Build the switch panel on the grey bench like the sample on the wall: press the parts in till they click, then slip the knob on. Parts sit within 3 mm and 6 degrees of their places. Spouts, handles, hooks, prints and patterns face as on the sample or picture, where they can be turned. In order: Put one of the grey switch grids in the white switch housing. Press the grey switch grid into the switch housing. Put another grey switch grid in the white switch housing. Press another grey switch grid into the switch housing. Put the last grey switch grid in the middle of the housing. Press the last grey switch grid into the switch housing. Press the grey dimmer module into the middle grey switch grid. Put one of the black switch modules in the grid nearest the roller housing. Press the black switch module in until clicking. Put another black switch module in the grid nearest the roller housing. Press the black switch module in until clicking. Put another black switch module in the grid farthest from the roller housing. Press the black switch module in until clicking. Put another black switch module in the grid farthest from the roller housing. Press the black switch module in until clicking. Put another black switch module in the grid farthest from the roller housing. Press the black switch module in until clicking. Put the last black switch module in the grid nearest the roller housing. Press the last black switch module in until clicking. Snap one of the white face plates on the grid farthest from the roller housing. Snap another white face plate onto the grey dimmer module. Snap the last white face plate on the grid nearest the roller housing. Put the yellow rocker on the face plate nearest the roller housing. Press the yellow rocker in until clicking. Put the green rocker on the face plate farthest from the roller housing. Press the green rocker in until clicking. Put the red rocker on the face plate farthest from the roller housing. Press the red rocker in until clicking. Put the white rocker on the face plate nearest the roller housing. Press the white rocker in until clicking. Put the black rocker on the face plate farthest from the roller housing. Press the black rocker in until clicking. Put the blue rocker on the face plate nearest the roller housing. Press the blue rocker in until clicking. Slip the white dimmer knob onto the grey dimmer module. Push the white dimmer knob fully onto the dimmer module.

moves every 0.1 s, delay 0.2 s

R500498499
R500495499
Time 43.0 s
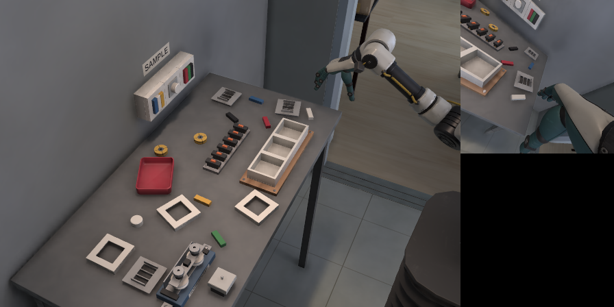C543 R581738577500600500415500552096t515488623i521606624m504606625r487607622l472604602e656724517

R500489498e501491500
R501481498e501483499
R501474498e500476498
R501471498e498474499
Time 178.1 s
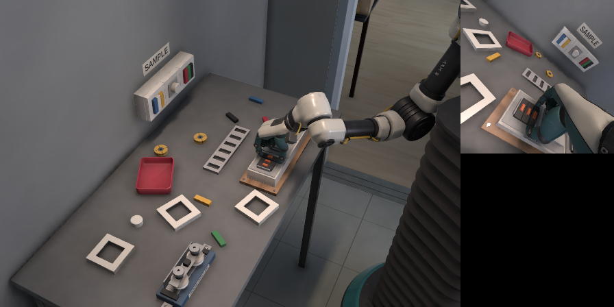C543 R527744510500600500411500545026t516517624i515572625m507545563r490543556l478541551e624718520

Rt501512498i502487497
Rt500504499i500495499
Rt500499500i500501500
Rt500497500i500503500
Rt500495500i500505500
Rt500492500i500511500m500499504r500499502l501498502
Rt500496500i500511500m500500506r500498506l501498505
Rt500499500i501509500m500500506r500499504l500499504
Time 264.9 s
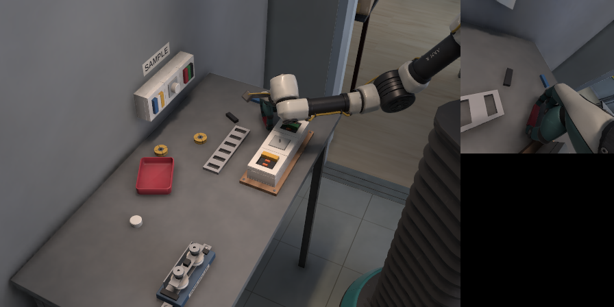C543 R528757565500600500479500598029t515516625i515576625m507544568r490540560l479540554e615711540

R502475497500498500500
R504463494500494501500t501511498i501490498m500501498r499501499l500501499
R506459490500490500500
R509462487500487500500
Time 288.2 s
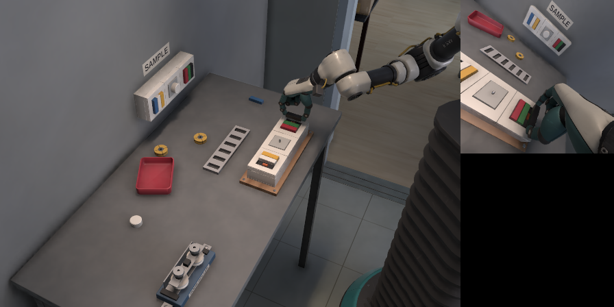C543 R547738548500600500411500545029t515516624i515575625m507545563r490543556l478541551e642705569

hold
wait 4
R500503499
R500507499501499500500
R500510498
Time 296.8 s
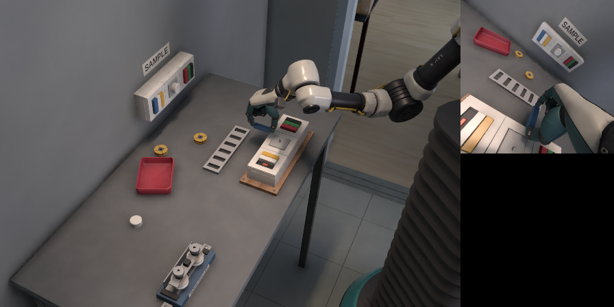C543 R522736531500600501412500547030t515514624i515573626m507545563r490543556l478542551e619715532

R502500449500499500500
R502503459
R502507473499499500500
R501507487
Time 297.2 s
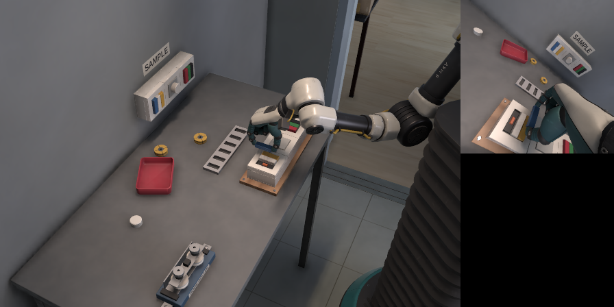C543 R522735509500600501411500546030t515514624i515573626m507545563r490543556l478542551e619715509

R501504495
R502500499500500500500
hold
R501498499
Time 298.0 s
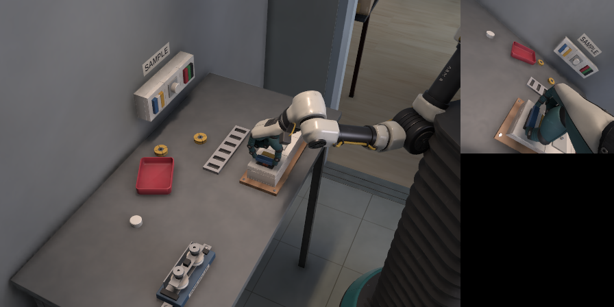C543 R523738502500600500411500545030t515514624i515573626m507545563r490543556l478542551e620715503

hold
hold
R502498500
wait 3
Rt502511499r500501500
hold
hold
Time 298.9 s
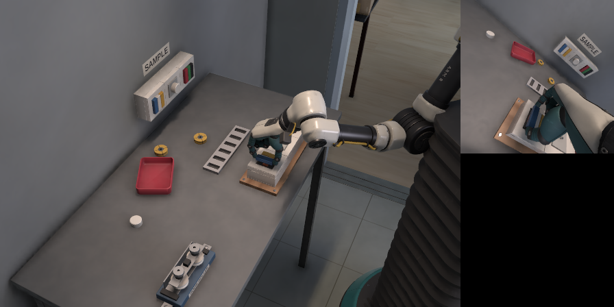C543 R523738502500600500411500545030t515514624i515573626m507545563r490543556l478542551e620715503

R501502500
R502506500
R502509501
R502508501
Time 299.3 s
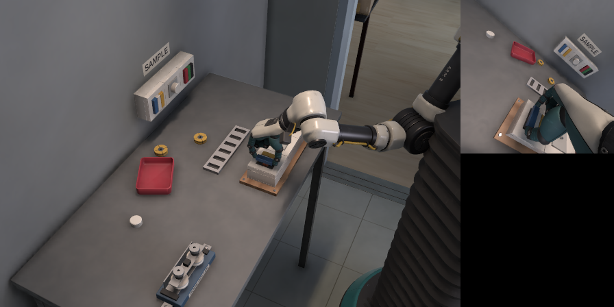C543 R523738502500600500411500545030t516514625i515573626m507545563r490543556l478542551e620715503

hold
hold
hold
Rt500505499i500495499
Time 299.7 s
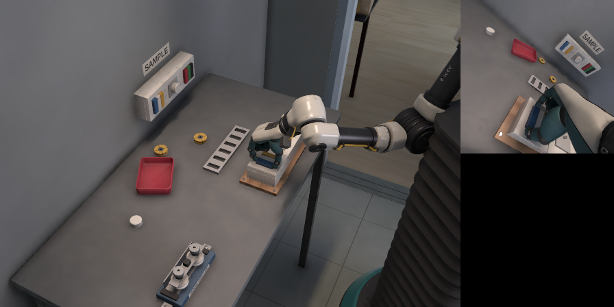C543 R523742503500600500411500545030t516513625i515573626m507545563r490543556l478542551e621716504

R501499500t500499500i500499500
R501498500t500498500i500502500
R501497500t500496500i500505500
R500491500t500492500i500513500m500499503r500499502l500499501
R498484500t499495500m500499506r500500504l501498505
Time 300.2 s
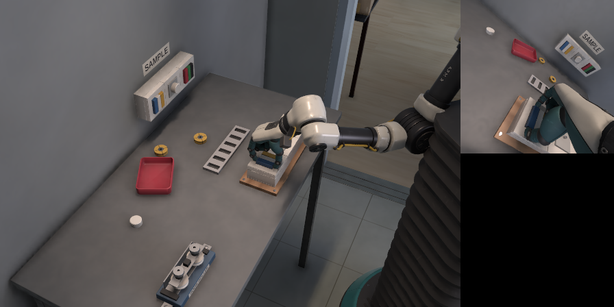C543 R523742503500600500411500545033t516511624i515574626m507545563r490543556l478542551e621716504

R490486505t499500500i500506500m500500506r500499504l500499503
R482493509m500500506l501498505
R481501510m500500505r500497504l500500503
R485505507r500498504l500500503
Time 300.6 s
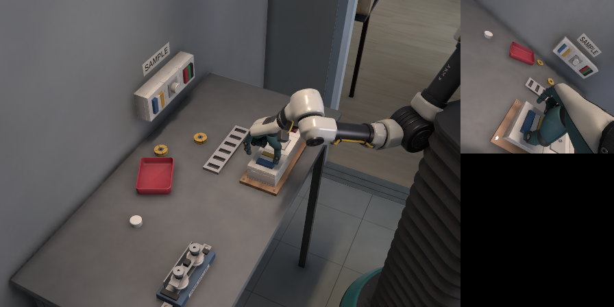C543 R519738505500600500411500545042t515507624i515585626m507544570r490542560l478540555e617714506

R494509503m500500502r500499504l500500502
R501509500
R505512500r500500502
R505516500t500501500l500499501
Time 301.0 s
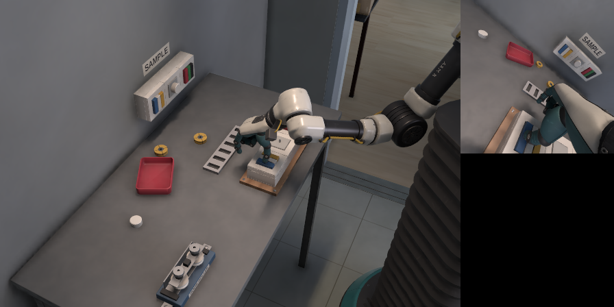C543 R515740507500600500411500545042t515508624i515585626m507544574r490540565l478540558e614713508

Rt500501500
R504516499l501500501
hold
Rt500501501
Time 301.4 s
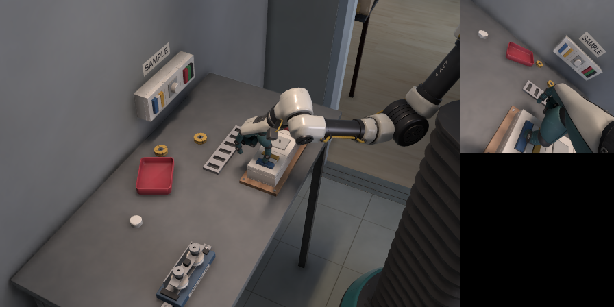C543 R515740507500600499411501545041t515509624i515585626m507544574r490540566l478539559e613713508

hold
R504510499t500488501i500512500
R504499499t500479499i500517499
R499491494t500475497
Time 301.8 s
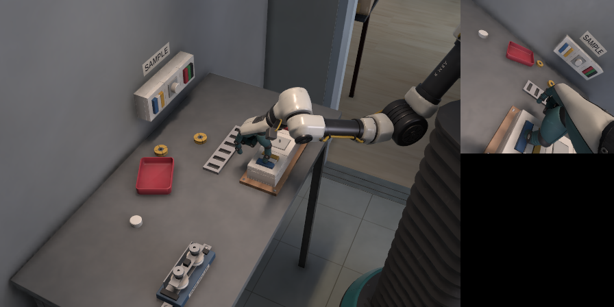C543 R515740507501600498411501545041t515509624i515586626m507544574r490540566l479539560e613713508

R489484487t500480494i500509498
R481490481t500495499
R477508478t499502501
R481520481
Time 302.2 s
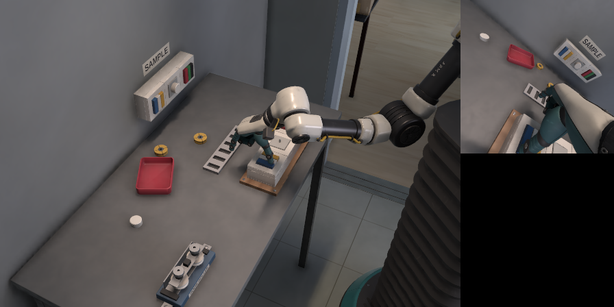C543 R512737504501600500411501545076t516483621i515604624m507544574r490540566l479539560e611711506

R489521489t500503501
R496514497
R500506500
R502500500
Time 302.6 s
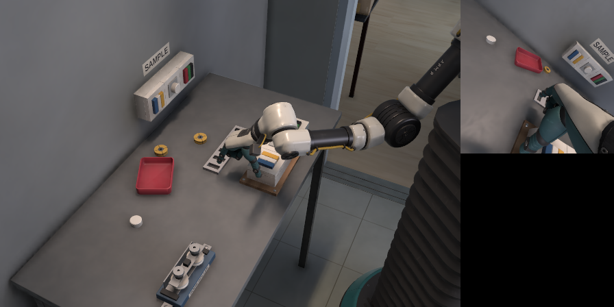C543 R505745498501600500411500545072t515487623i515606624m507544574r490540566l479539560e606707501

hold
hold
hold
B504501500
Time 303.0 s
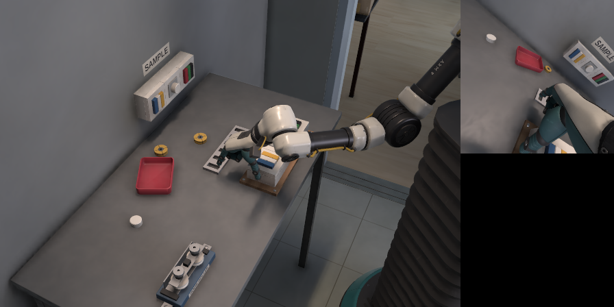C543 R505746498500600500411500545072t515487623i515606624m507544574r490540566l479539560e606707501

B510502500
B518502500
B525503499
B531505499
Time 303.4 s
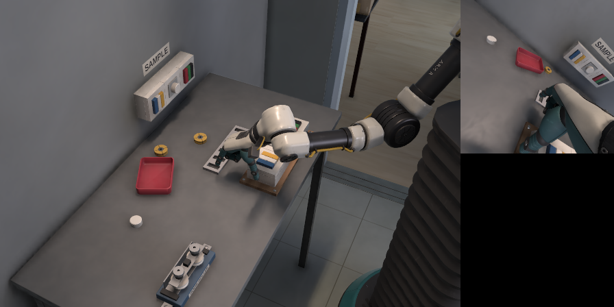C543 R503745497500600500411500545072t515487623i515606624m507544574r490540566l479539560e604707500

B536506499
B540506500
B544506499
B546507499
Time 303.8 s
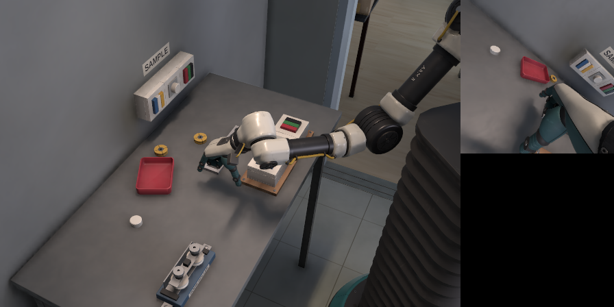C543 R490745491500600500411500545072t515487623i515606624m507544574r490540566l479539560e593707494

B546507499
B545507499
B543506499
B541506500
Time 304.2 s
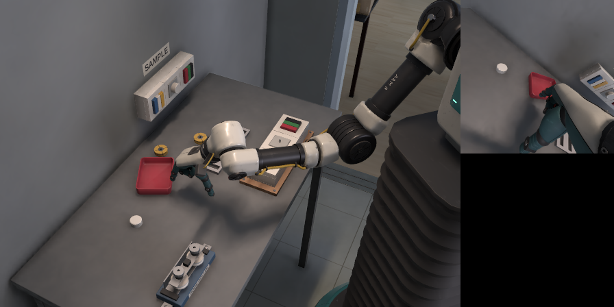C543 R470746481500600500411500545072t515487623i515606624m507544574r490540566l479539560e571707483

B537506500
B532505499
B525504499
B519503500
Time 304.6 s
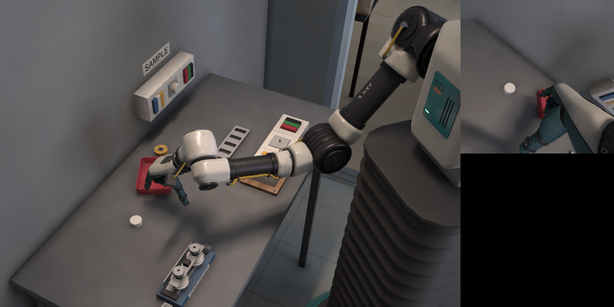C543 R456746474500600500411500545072t515487623i515606624m507544574r490540566l479539560e559707477

B512502500
hold
hold
hold
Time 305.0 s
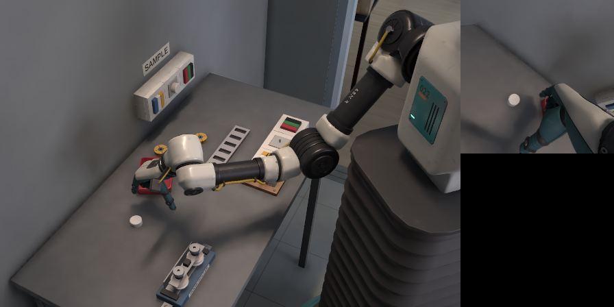C543 R450746471500600500411500546072t515487623i515606624m507544574r490540566l479539560e551707474

R495498494
R486499487
R479503480
R477508478
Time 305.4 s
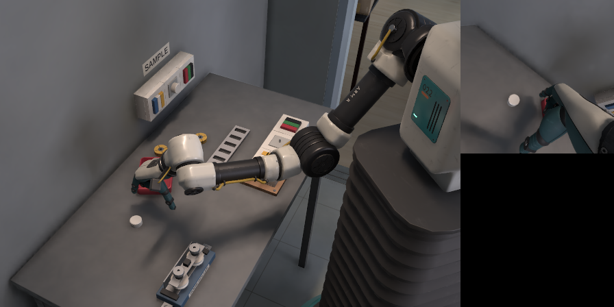C543 R449745470500600500411500546072t515487623i515606624m507544574r490540566l479539560e550707473

R482509482
R489508489
R496504495
hold
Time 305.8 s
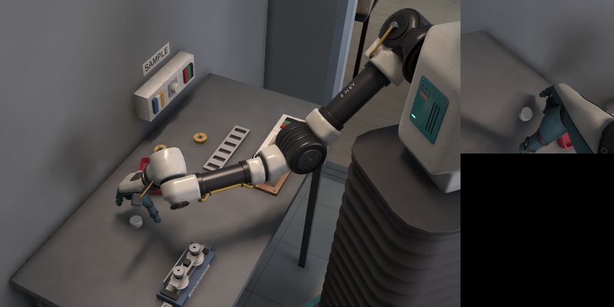C543 R440749463501600500411500546072t515487623i515606624m507544574r490540566l479539560e542698468

hold
hold
hold
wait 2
R501498499
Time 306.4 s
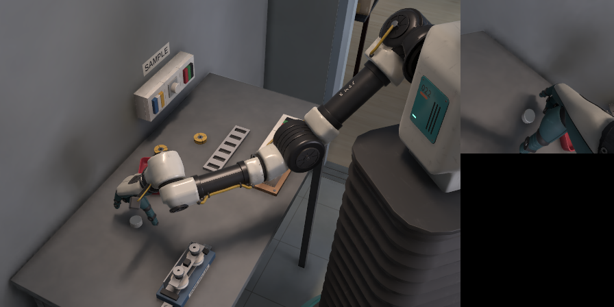C543 R439750462500600500411500546072t515487623i515606624m507544574r490540566l479539560e540696467

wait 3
Ri501500500m499500501
Ri503500500m499501512
Ri506500500m498509532
Ri507501500m499538546
Rm501559536
Ri503500500m502543517
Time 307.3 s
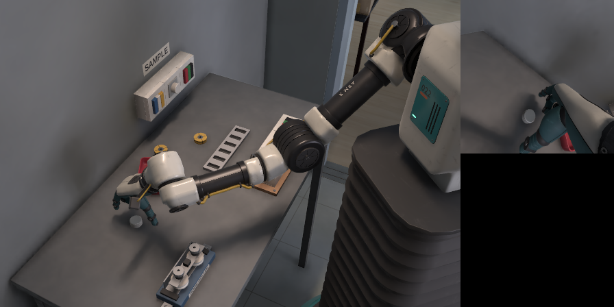C543 R439750462500600500411500546072t515487623i518605624m506544589r490540566l479539560e540696467

Rm502524501
Rm500511499
hold
hold
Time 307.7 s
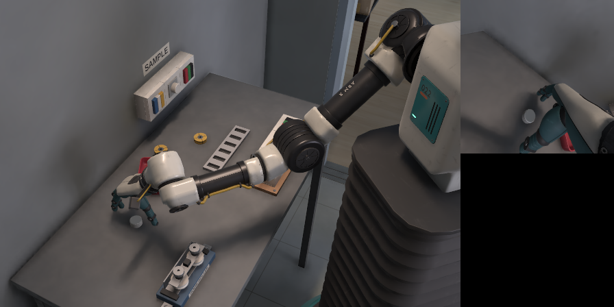C543 R439750462500600500411500546096t515487623i524605624m506601625r490540566l479539560e540696467

hold
hold
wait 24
R500504500t500511502i500492502m500493501
R500509500500499500500t500517501i500483501m500487500
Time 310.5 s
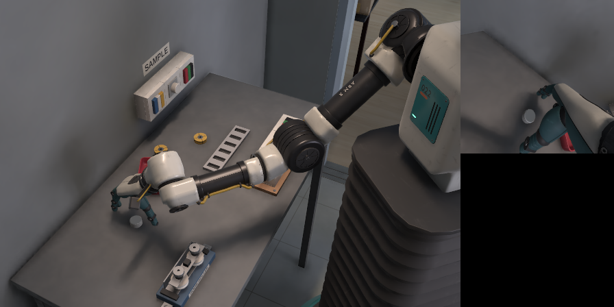C543 R439750462500600500411500546096t515488623i524605624m506606625r490540566l479539560e540696467

R500511500t500515501i500485501m500488500
R500509499t500511500i500489500m500489500
R501505499t500513500i500488500m500488500
R502500500500500501500t500513500i500488500m500488500
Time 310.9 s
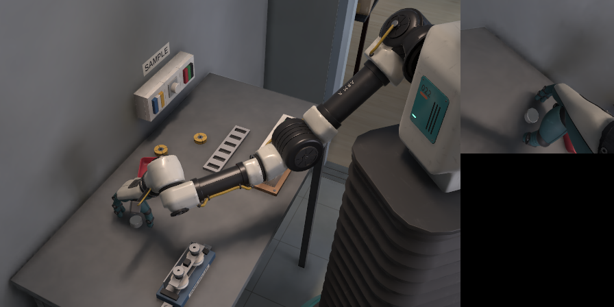C543 R439754462500600500411500545073t515504624i524589625m506594625r490540566l479539560e539695467

Rt500512500i500488500m500488500
Rt500510500i500488500m500488500
Rt500509500i500488500m500488500
Rt500509500i500489500m500488500
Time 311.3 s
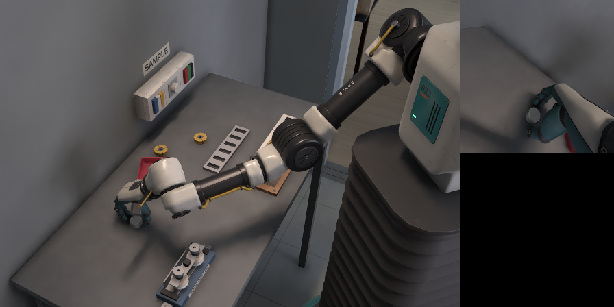C543 R439755462500600500411500545043t515519625i524574626m506578625r490540566l479539560e539696467

Rt500510500i500494500m500489500
Rt500502499i499498499m500500499
Rt501508497i499495498m500500498r500500498l500500498
Rt502515495i498492497m500497497r500500497
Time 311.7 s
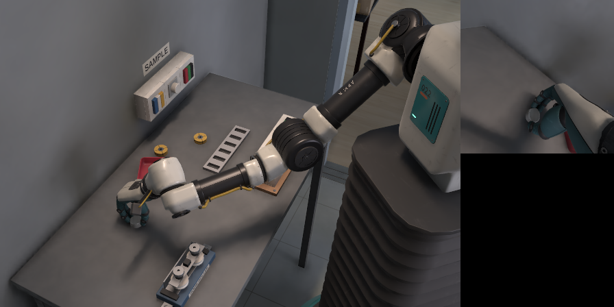C543 R439755462500600500411500545026t515525625i524566626m506566626r490540566l479539560e539696467

Ri499491497m500495498r500500497l500500497
R501498499t503516496i499488497m500493498r500500497
Rr500500497l501501498
Rr500500497l501501498
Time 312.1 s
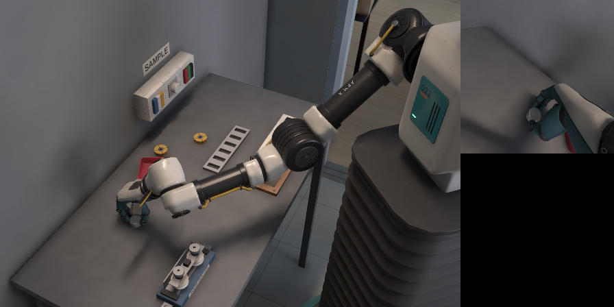C543 R439756462500600500411500545024t515527624i524566625m506566624r490540563l479540557e539696467

Rm500495498r500500497l500501498
hold
Rr500501497l500500498
hold
Rl500501498
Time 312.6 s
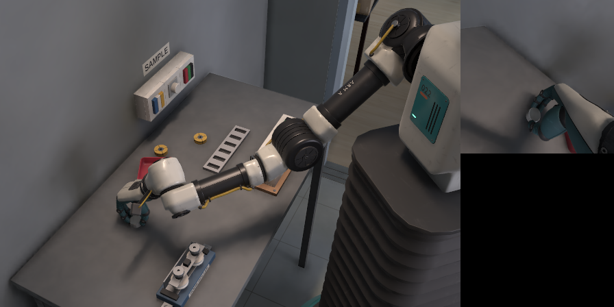C543 R439755462500600500411500545024t515526624i525565626m506565624r490540559l479541554e539695467

R503494501
R506486504i497489497r499501499l500501499
R515481510
R525482517
